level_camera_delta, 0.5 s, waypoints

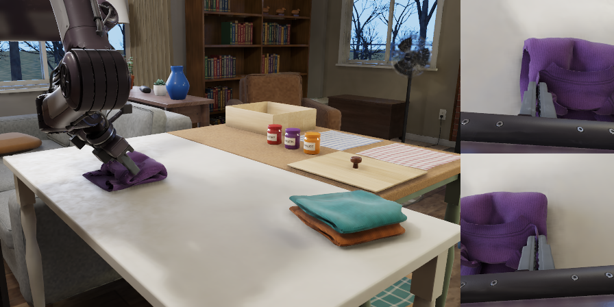R -252 319 1051, 41 78 47, 68 9 -73, 4. L -346 320 1170, 55 78 28, 56 -10 -82, 4. Base. Camera 367, 0 26 97, 100 0 0

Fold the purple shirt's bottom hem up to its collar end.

R502506502500500500501 L502506501500500500501 B500500500
